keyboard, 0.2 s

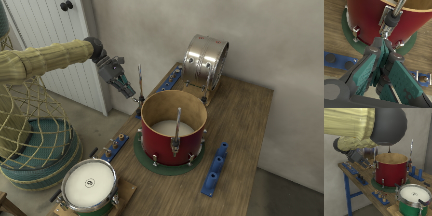R -128 602 696, 61 71 -34, -48 -1 -88, 0. Base. Camera 1556, 1 70 71, 100 -2 0

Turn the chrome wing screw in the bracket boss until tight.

> a10 f4 s18
